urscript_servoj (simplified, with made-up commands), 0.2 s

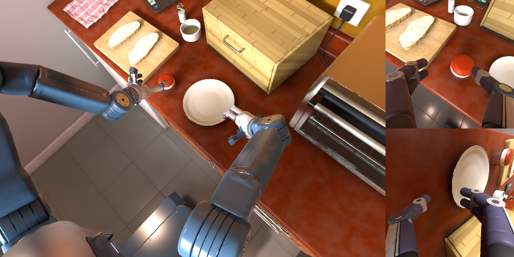R joints 115 -18 58 57 -53 -102, 670 81 59, 6 62 -79, 8 78 62, 56, tips 0 -46 147, 12 27 147, -12 28 147. L joints 146 34 124 -146 -45 -133, 586 406 96, 67 37 -65, 48 -88 0, 82, tips 0 50 146, 12 -49 147, -12 -49 147. Torso joints 763. Camera 431 -123 830, 15 35 -92, 69 -71 -15
right: servoj([2.0023, -0.3192, 1.0196, 0.9923, -0.9195, -1.7814])
right: rq_move(141)
right: set_thumb([0.000, -0.046, 0.147])
right: set_index([0.012, 0.027, 0.147])
right: set_middle([-0.012, 0.028, 0.147])
left: servoj([2.5529, 0.5902, 2.1650, -2.5528, -0.7769, -2.3144])
left: rq_move(89)
left: set_thumb([0.000, 0.050, 0.146])
left: set_index([0.012, -0.049, 0.147])
left: set_middle([-0.012, -0.049, 0.147])
set_torso([0.763])

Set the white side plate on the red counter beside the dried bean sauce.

right: servoj([2.1096, -0.2983, 1.0944, 0.9944, -0.9673, -1.7793])
right: rq_move(165)
right: set_thumb([0.000, -0.032, 0.146])
right: set_index([0.012, 0.028, 0.146])
right: set_middle([-0.012, 0.028, 0.146])
left: servoj([2.5529, 0.5905, 2.1659, -2.5534, -0.7775, -2.3140])
left: rq_move(87)
left: set_thumb([0.000, 0.051, 0.146])
left: set_index([0.012, -0.050, 0.147])
